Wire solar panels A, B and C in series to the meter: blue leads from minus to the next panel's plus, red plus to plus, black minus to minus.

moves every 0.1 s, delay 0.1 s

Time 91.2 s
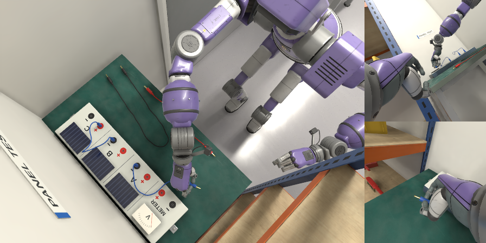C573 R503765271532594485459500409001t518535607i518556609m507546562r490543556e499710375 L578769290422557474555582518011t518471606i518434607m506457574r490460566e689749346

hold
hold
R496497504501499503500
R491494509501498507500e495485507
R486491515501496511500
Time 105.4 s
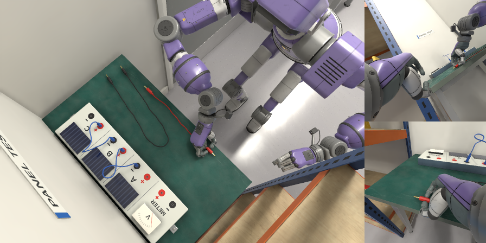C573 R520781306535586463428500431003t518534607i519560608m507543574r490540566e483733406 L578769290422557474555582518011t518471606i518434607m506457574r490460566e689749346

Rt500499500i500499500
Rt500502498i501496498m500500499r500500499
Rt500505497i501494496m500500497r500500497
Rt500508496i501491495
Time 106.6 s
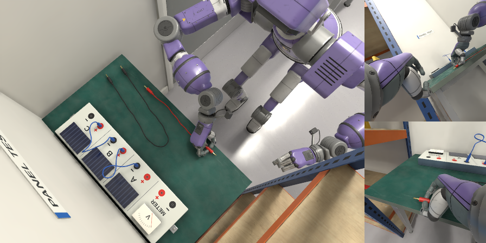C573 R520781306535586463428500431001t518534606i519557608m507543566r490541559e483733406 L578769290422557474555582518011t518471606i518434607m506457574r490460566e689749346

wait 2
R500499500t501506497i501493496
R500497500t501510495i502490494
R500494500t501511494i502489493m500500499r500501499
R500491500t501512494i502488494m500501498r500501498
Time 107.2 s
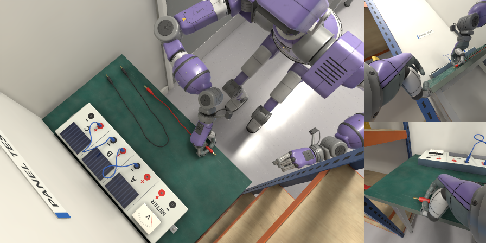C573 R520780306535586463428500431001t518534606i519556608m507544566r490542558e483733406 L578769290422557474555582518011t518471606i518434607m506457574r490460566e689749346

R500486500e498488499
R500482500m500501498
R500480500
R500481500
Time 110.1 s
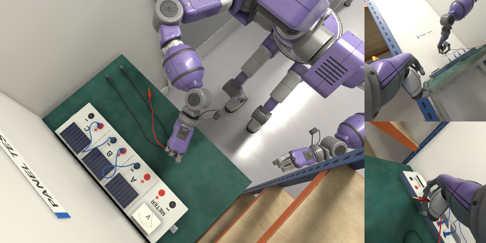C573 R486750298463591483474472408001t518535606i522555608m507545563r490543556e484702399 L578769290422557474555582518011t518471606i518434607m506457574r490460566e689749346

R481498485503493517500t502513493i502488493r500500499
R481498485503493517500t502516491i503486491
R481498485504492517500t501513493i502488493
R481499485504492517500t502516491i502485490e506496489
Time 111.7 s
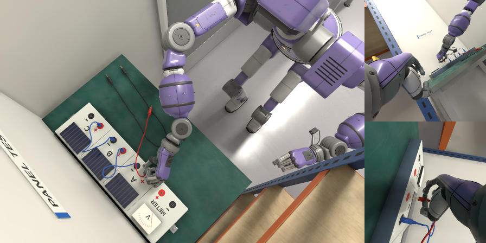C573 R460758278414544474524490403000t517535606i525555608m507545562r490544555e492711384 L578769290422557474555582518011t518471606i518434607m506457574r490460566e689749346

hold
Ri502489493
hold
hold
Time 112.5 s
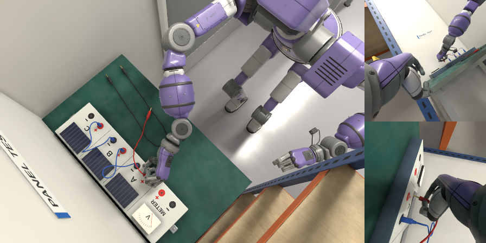C573 R460758278413542474524491403001t519535606i519555608m507545563r490544555e492711384 L578769290422557474555582518011t518471606i518434607m506457574r490460566e689749346

R499505500500500504500
R500505500
R500506500
R500505500
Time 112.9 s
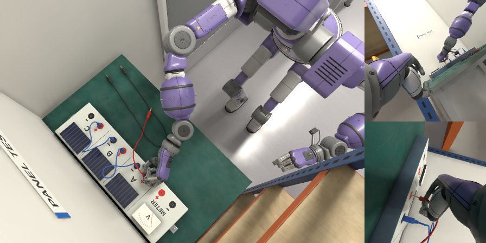C573 R459760278411537474525492403001t519535606i519555608m507545563r490544555e493713383 L578769290422557474555582518011t518471606i518434607m506457574r490460566e689749346

R500504500
R502504501
R503506501t501514492i503487491
R502508501t502517491i504485490
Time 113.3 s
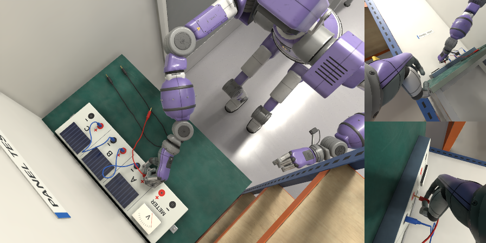C573 R460761278411536474525492403001t519535606i519555608m507545563r490544555e493714383 L578769291422557474555582518011t518471606i518434607m506457574r490460566e689749346

R501509500t503519489i504482488
R501510500501500500500t504521487i505480485
R499501500500500500500t504524484i505478482
R500500500i506477482
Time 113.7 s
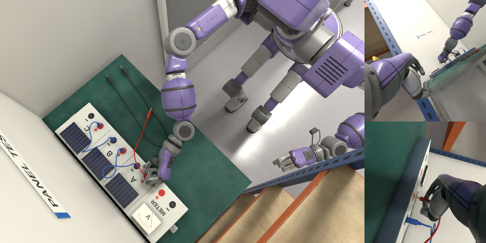C573 R460761278410536474525492403000t517535606i519556608m507545563r490544555e493715382 L578769291422557474555582518011t518471606i518434607m506457574r490460566e689749346

R500501500501500500500t504524484
hold
hold
hold
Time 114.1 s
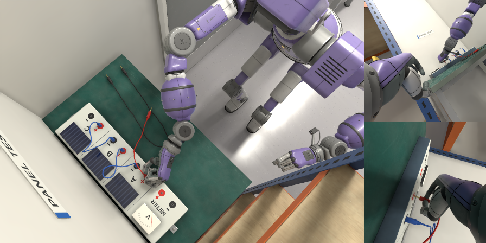C573 R460761278410536474525492403000t518536606i519556608m507545563r490544555e493714383 L578769290422557474555582518011t518471606i518434607m506457574r490460566e689749346

R500499501
R501497501
R500495500t503522485i505479483
R500494499t502518489i504482487m500500499
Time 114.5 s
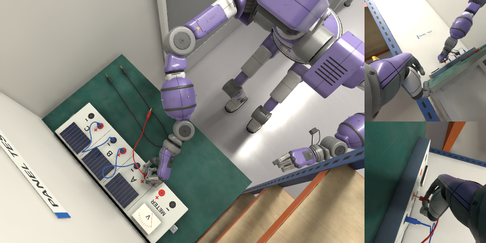C573 R460761279410536474525492403000t519536606i519556608m507545563r490544555e492714383 L578769290422557474555582518011t518471606i518434607m506457574r490460566e689749346

Rt501514492i503486490m500500498r500500499
Rt501511495i502488493
Ri502488492m499500500
Rt501511494m500500501r500500501
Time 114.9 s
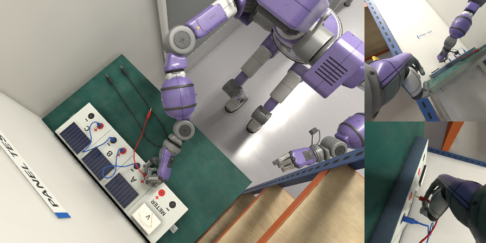C573 R460759278410536474525492403000t519535606i520556608m507545561r490544555e492713383 L578769290422557474555582518011t518471606i518434607m506457574r490460566e689749346

hold
hold
hold
R499502501502500500500
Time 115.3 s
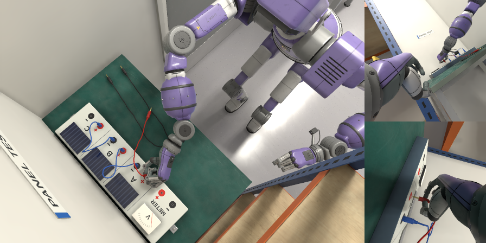C573 R460759278410536474525492403001t518535607i522555608m507545562r490544555e492713383 L578769290422557474555582518011t518471606i518434607m506457574r490460566e689749346

R498503502
R499504501501500501500
R500506500
R501505500
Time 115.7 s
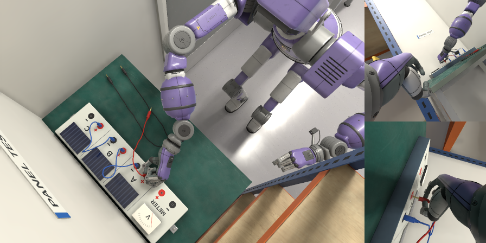C573 R460760279410536475525494403001t518535607i522555608m507545562r490544556e492713383 L578769290422557474555582518011t518471606i518434607m506457574r490460566e689749346

R502505501
R503507501t504514492i500486490
R503509501t505517490i501484488
R502510501501500499500t506519488i502482487
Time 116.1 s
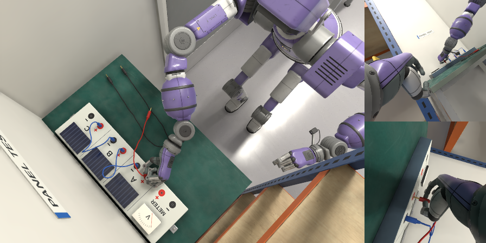C573 R460761279410535475525494403001t517535606i521555608m507545562r490544556e493714383 L578769291422557474555582518011t518471606i518434607m506457574r490460566e689749346

R501511501t506522486i504481485
R500500499500500500500t507525483i506478483
hold
R500501499500500500500t506524484
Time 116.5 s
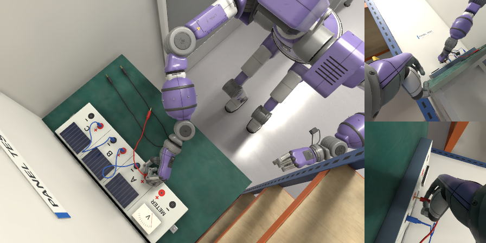C573 R460761279410536475524495403000t517535606i519555608m507545562r490544556e493714383 L578769291422557474555582518011t518471606i518434607m506457574r490460566e689749346

hold
hold
hold
R501499500
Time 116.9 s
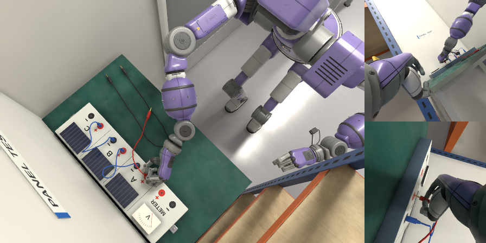C573 R460761279410536475524495403000t518536606i519555608m507545562r490544556e493714383 L578769290422557474555582518011t518471606i518434607m506457574r490460566e689749346

R501497501
R500495500t503522486i505479484
R500494500t502518490i504483488m500500499r500500499
Rt502514493i503486491
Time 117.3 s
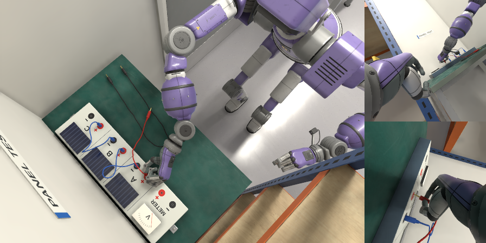C573 R460760279410536475524495403000t519536606i519555608m507545562r490544556e492713383 L578769290422557474555582518011t518471606i518434607m506457574r490460566e689749346

Rt502510495i503489493
hold
Rm500500501
hold
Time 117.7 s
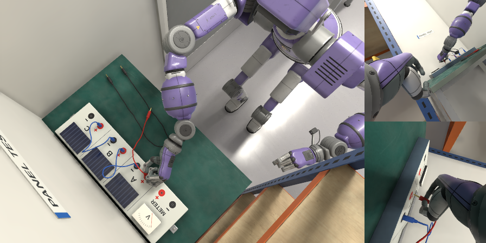C573 R461759279410536475524495403000t520535606i519555608m507545561r490544555e492713383 L578769290422557474555582518011t518471606i518434607m506457574r490460566e689749346

R500500500501500500500
R498500499503500500500
R497499498505500501500
R497500498506500501500
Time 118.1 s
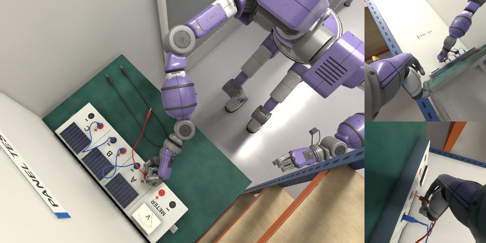C573 R460759279410536476524497403001t520535606i519555608m507545562r490544555e493712383 L578769290422557474555582518011t518471606i518434607m506457574r490460566e689749346

R497501498505500501500
R497500498503500501500e501504499
Re499506502
R499500500501500500500
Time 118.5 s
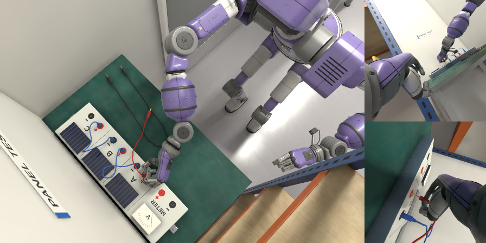C573 R459759278409536479524504403001t520535606i519555608m507545562r490544555e494712381 L578769290422557474555582518011t518471606i518434607m506457574r490460566e689749346

Rt500511495r500499501
hold
hold
R500501500501500500500
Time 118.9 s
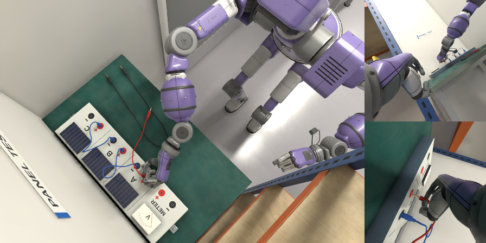C573 R459759278409537479524505403001t519535606i519555608m507545562r490543555e494712381 L578769290422557474555582518011t518471606i518434607m506457574r490460566e689749346

R501501501503500501500
R502501501505500502500
R502503500
R500504500
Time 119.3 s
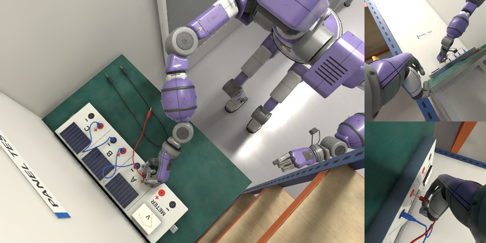C573 R459760278409536480524509403001t519535606i519555608m507545562r490543556e494711380 L578769290422557474555582518011t518471606i518434607m506457574r490460566e689749346

R499505501
R500505500
R502505500
R503505501
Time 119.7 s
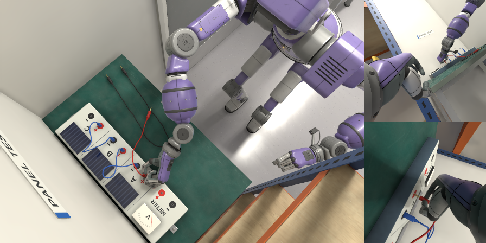C573 R459761278409536481524510403001t519535606i519555608m507545562r490543556e495712380 L578769290422557474555582518011t518471606i518434607m506457574r490460566e689749346

R502504501t500512494i503488492
R501505501t500514492i503486490
R501506501t501517491i504483488
R500506501t502519489i505481486
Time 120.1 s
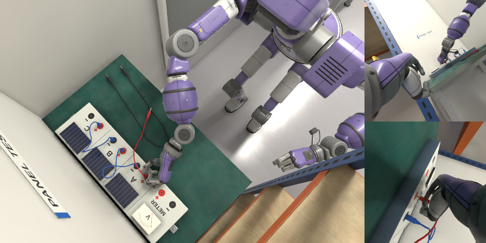C573 R460763278409536481524510403001t518535606i519556608m507545562r490543556e495713380 L578769290422557474555582518011t518471606i518434607m506457574r490460566e689749346

Rt502521487i505479484
Rt503523485i506477481
hold
hold
R500505501
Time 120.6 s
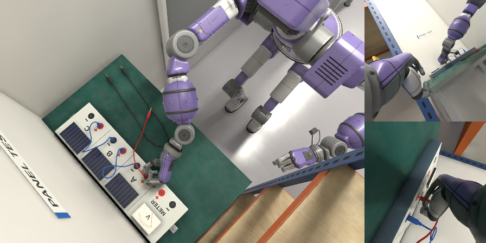C573 R460764279409536481524510403000t518536606i518556608m507545562r490543556e495714380 L578769290422557474555582518011t518471606i518434607m506457574r490460566e689749346

R500508500
R500511501
R500514502
R500516502
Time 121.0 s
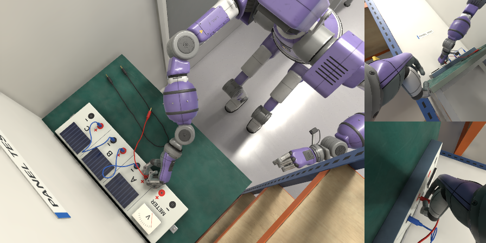C573 R460765278409535480524509403000t517536606i518556608m507545562r490543556e495715380 L578769291422557474555582518011t518471606i518434607m506457574r490460566e689749346

R500517502
Rt504523484i506477482
hold
hold
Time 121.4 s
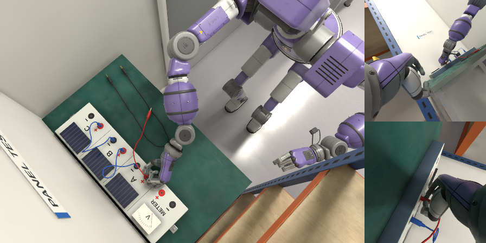C573 R460766279408535480524509403000t517536605i518556608m507545562r490543556e495717380 L578769291422557474555582518011t518471606i518434607m506457574r490460566e689749346

R500509501
R500504501
R500501500
R500498500
Re501494499
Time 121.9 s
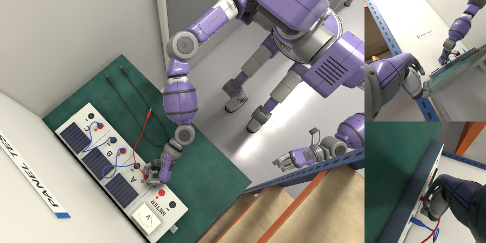C573 R460766279409536480524509403000t517536606i518556608m507545562r490543556e495716380 L578769290422557474555582518011t518471606i518434607m506457574r490460566e689749346

hold
hold
hold
R500499500
R500498500
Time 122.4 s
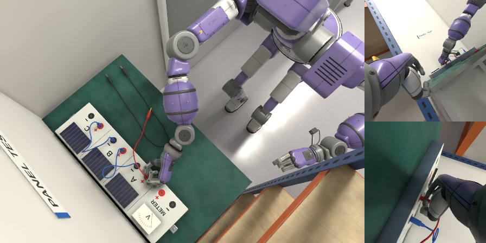C573 R460766279409536481524510403000t518536606i518556608m507545562r490543556e495715380 L578769290422557474555582518011t518471606i518434607m506457574r490460566e689749346

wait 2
Rt501513493i503487492
Rt499500500i500499500
Rt500499500i500501500
Rt500498500i500502500
Rt500498499i500502499
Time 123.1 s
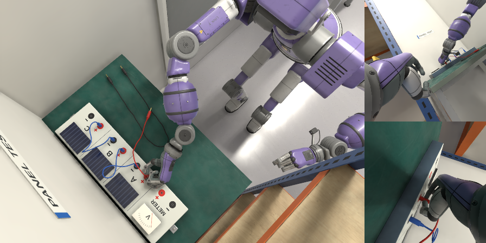C573 R460766279409536481524510404002t519534606i518557609m507545562r490543556e495715380 L578769290422557474555582518011t518471606i518434607m506457574r490460566e689749346

Rt500497500i500502500
Rt499492502i499508499m500499504r500499504
Rt499494501m500499506r500497506
Rt499498500i499505499r500498508
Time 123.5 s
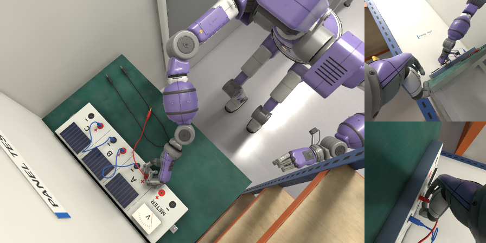C573 R460765279409536481524510403007t519531606i518561609m507545563r490543556e495714380 L578769290422557474555582518011t518471606i518434607m506457574r490460566e689749346

Ri500501500m499500506
Rm499500506r500500504
Rm500499505
Rm500500502r500500502
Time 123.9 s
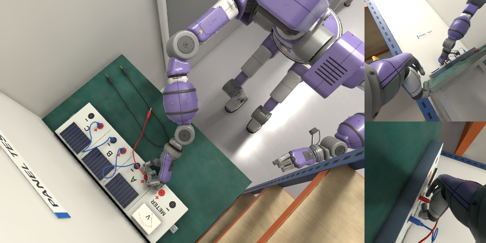C573 R460765279409536481524510403011t518528606i517566608m506544571r490540564e495714380 L578769290422557474555582518011t518471606i518434607m506457574r490460566e689749346

Rm500500502
Rm500500501
Re498506503
Re496515506
Re495522509
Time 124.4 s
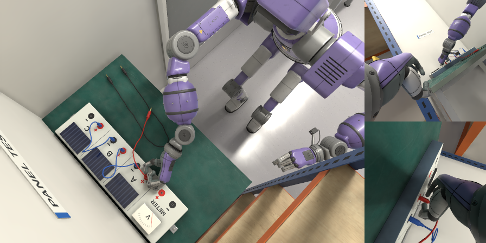C573 R460765279409536481524510404011t518529606i518566608m506544574r490540566e495715380 L578769290422557474555582518011t518471606i518434607m506457574r490460566e689749346

Re497524507
Re499525506
Re500524507
Re502526506
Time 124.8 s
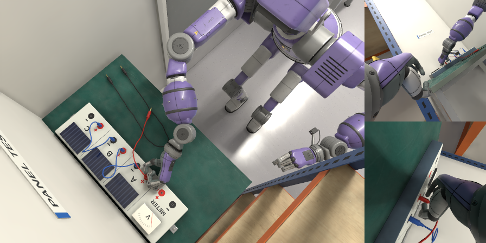C573 R460765279409536481524510403011t518529606i518566608m506544574r490540566e494725383 L578769290422557474555582518011t518471606i518434607m506457574r490460566e689749346

Re504526505
Re506525503
Re509525502
Re510523501
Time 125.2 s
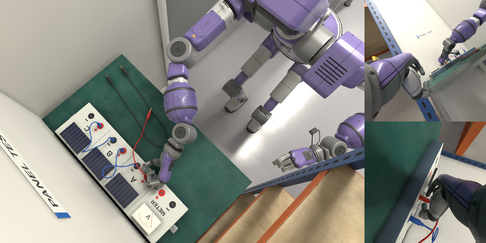C573 R460765279409536481524510404011t518529606i518566608m506544574r490540566e495736385 L578769290422557474555582518011t518471606i518434607m506457574r490460566e689749346

Re510520501
hold
hold
R500500500
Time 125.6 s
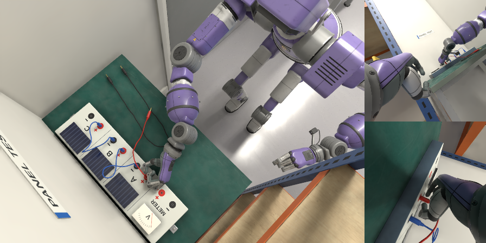C573 R460765279409536481524510404011t518529606i518566608m506544574r490540566e499744385 L578769290422557474555582518011t518471606i518434607m506457574r490460566e689749346

hold
hold
R509497502
R519493504499500499500
R527485506496500496500
